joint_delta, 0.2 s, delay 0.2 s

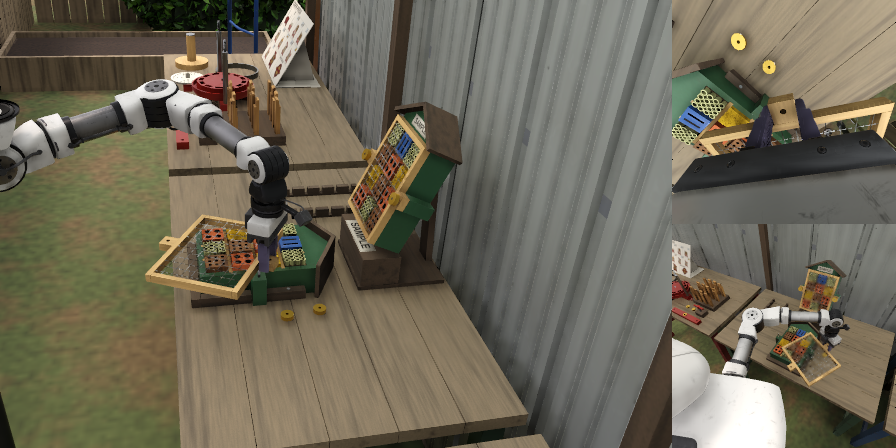R joints -3 101 94 89 80 87 -33, 663 -372 924, 1 0 -100, -79 -62 -1, 32. Torso joints 618. Base. Camera 37 -1408 1730, 53 68 -51, 81 -58 6

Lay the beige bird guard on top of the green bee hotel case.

R417486482558516510874470
